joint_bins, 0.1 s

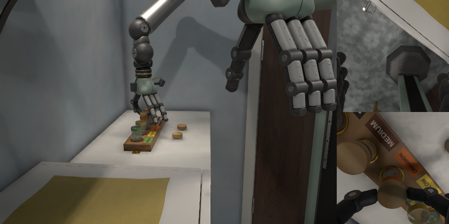R joints 42 81 -79 100 -54 -13 -7, 349 -499 72, 0 0 -100, -35 94 0, 35, tips 0 -28 129, 23 87 141, 0 25 130, -23 84 143. L joints 108 47 -114 124 -74 4 -105, 432 219 290, 0 0 -100, 0 -100 0, 126, tips 0 76 145, 23 -74 147, 0 -74 147, -23 -74 147. Torso joints 854. Base. Camera 711 522 360, -40 -88 -25, -91 41 -2

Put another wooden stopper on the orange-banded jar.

128 128 128 128 128 128 128 74 128 127 128 128 128 128 128 129 128 128 129 128 128 128 128 128 128 128 128 255 128 128 128 128 128 128 128 128 128 128 128 128 128 128 128 128
